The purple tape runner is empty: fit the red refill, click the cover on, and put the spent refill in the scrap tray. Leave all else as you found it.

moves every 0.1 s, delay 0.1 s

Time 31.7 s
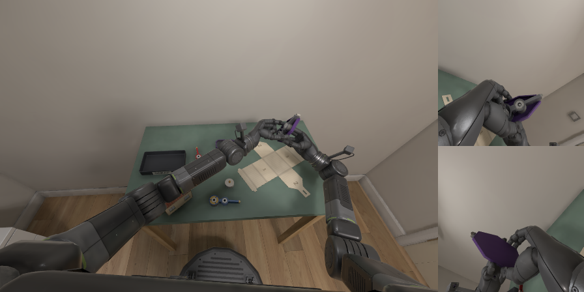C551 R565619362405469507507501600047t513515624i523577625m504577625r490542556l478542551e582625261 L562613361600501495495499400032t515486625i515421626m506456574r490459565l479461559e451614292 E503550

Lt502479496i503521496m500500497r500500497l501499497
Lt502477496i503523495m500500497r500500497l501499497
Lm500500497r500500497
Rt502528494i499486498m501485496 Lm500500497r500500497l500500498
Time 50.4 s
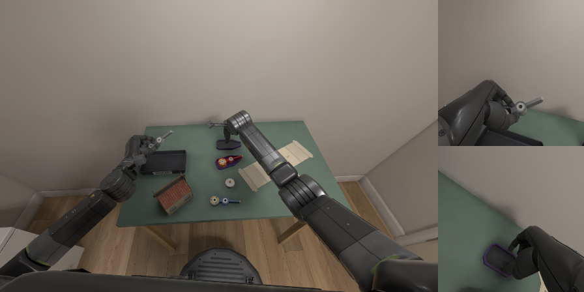C551 R511652386492600499494500600013t515527624i515567626m507544571r490541565l478539559e557606294 L440626357543557570558543430002t517468624i516444626m507456567r490458559l478459554e390611241 E503550

Rm500500502
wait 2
Rt500499500i500502500m499500501
Rt499491502i500511502m499501512
Rt499477502i501524502m498513534
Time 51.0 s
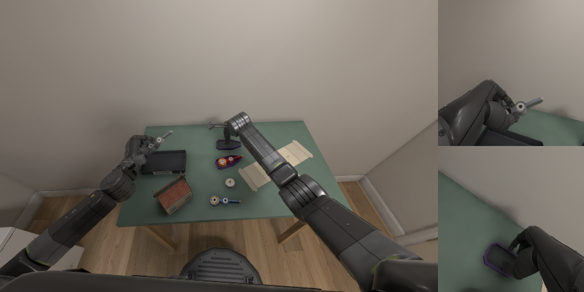C551 R511653386492600500495500600014t515527624i515567626m506544574r490540566l478539559e558606294 L440626357543557570558543430002t517468624i516444626m507456567r490458559l478459554e390611241 E503550

Rt500468499i504531499m498544547 Lt500495499
Rt501471497i508524497m499557536
Ri507515497m502546514
Rt500493498m502523501
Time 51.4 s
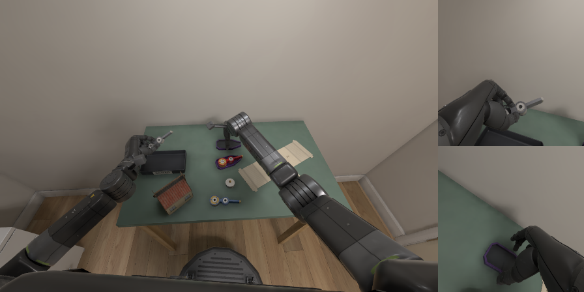C551 R511653386492600500495500600081t515495625i520600626m504583624r490540566l478539559e558606294 L440626357543557570558543430002t516468624i516444626m507456567r490458559l478459554e390611241 E503550

hold
hold
hold
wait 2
R503503499500501501500t500507502i500498501m500498500
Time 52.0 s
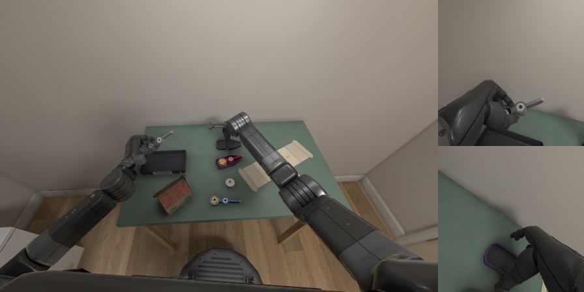C551 R512653386492600500495500600096t515488623i523604625m506606625r490540566l478539559e558606294 L440626357543557570558543430002t516468624i516444626m507456567r490458559l478459554e390611241 E503550

R504508498t500512502i500492501m500492500
R504513498500502501500t500515501i500489500m500488500
R502513498i500490500m500488500
R501512498t500499500i500502500m500499500
